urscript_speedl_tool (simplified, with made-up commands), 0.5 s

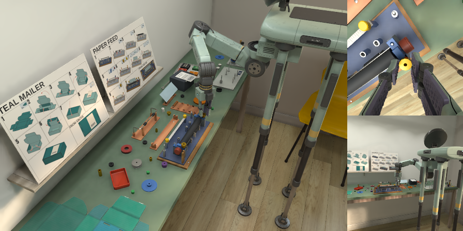R 152 938 1260, 0 100 0, 89 0 46, 22. Base. Camera 1826, 0 61 80, 100 0 0

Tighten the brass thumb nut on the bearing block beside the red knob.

speedl(in_tool([-0.001, -0.002, 0.000, 0.00, 0.00, -0.16]), a=5)
rq_move(187)
set_base([0.000, 0.000, 0.000])
